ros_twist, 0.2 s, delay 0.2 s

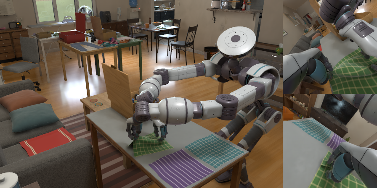R 808 97 40, 0 0 -100, -20 98 0, 24, tips 21 36 153, 30 80 154, 6 80 154. L 980 115 92, 1 1 -100, -20 98 1, 0, tips 21 -53 151, 30 -70 154, 6 -68 152. Base. Camera 1440 1294 915, -36 -84 -40, -91 41 -3

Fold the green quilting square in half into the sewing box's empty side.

right_twist: {linear: {x: -0.001, y: 0.000, z: -0.022}, angular: {x: 0.00, y: 0.00, z: 0.00}}
right_gripper: {position: 0.042}
right_thumb: {thumb_x: 0.000, thumb_y: -0.022, thumb_z: 0.000}
right_index: {index_x: 0.000, index_y: 0.018, index_z: 0.000}
right_middle: {middle_x: 0.000, middle_y: 0.025, middle_z: 0.000}
left_twist: {linear: {x: 0.000, y: 0.000, z: 0.000}, angular: {x: 0.00, y: 0.00, z: 0.00}}
left_gripper: {position: 0.000}
left_thumb: {thumb_x: 0.000, thumb_y: 0.000, thumb_z: 0.000}
left_index: {index_x: 0.000, index_y: 0.000, index_z: 0.000}
left_middle: {middle_x: 0.000, middle_y: 0.000, middle_z: 0.000}
cmd_vel: {linear: {x: 0.000, y: 0.000}, angular: {z: 0.00}}
